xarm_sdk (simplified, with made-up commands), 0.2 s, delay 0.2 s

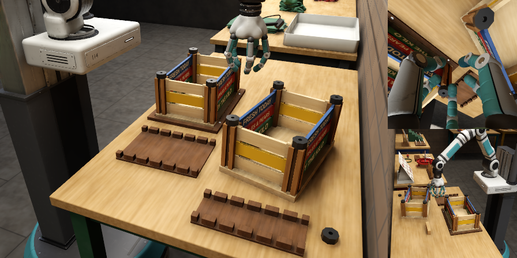R 555 146 205, 0 -1 -100, -23 -97 1, 47, tips 0 -31 146, 29 -10 147, 18 25 146, -18 25 147, -29 -9 146. Base. Camera 776 -807 558, -32 80 -51, 93 38 0
arm.set_servo_cartesian([555.2, 145.8, 205.0, 179.6, 0.2, -13.2])
arm.set_gripper_position(250)
arm.move_thumb(0.0, -31.5, 146.3)
arm.move_index(29.3, -9.6, 147.0)
arm.move_middle(18.4, 25.2, 146.2)
arm.move_ring(-18.2, 25.4, 146.7)
arm.move_little(-29.3, -9.3, 146.3)
base.move(0.0, 0.0, 0.0)

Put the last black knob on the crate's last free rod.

arm.set_servo_cartesian([555.9, 146.1, 204.5, 179.6, 0.2, -13.2])
arm.set_gripper_position(249)
arm.move_thumb(0.0, -31.8, 146.1)
arm.move_index(29.2, -9.5, 147.0)
arm.move_middle(19.0, 25.1, 146.1)
arm.move_ring(-17.8, 26.0, 146.2)
arm.move_little(-30.0, -9.6, 146.0)
base.move(84.2, 42.1, 0.0)
